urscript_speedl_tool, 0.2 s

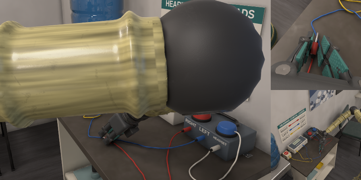R -83 485 791, -50 73 46, 67 -1 74, 21. Camera 516, 0 38 93, 100 -1 0

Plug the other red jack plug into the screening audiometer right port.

speedl(in_tool([-0.001, -0.003, 0.000, 0.00, 0.00, 0.00]), a=5)
rq_move(254)
